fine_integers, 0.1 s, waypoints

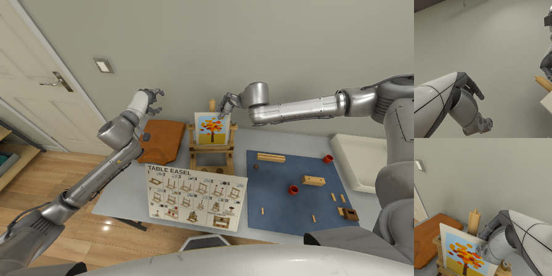R 651 -124 327, -1 43 -90, 100 -5 -4, 1, tips 17 39 134, 25 57 135, 6 55 135, -11 47 60. L 663 130 418, 71 -38 -60, -54 26 -80, 28, tips 14 -20 134, 16 -82 135, 7 -47 80, -11 -44 71. Base. Camera 131 -8 824, 62 -7 -79, -11 -99 0
65115,-12432,32722,-20206,-19016,-4175,108,1669,3889,13350,2528,5708,13523,558,5526,13512,-1119,4654,5989,66342,13046,41784,-12886,20958,-10693,2849,1356,-1978,13366,1613,-8185,13535,670,-4709,8010,-1055,-4381,7109,0,0,0

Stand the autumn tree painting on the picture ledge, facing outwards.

65124,-12451,32626,-20178,-19041,-4363,0,1694,3917,13299,2456,5645,13486,668,5611,13456,-1094,4633,6010,66355,13020,41749,-12944,21021,-10717,2918,1333,-1903,13365,1570,-8225,13506,666,-4728,7965,-1057,-4380,7118,2,0,5
